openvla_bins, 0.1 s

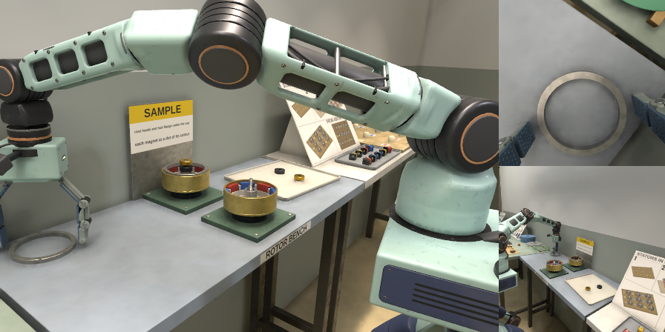R -370 132 679, -5 96 29, -98 2 -20, 122. Base. Camera 358, 4 -96 -29

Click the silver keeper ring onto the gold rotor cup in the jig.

128 128 128 128 128 128 184 128 128 128
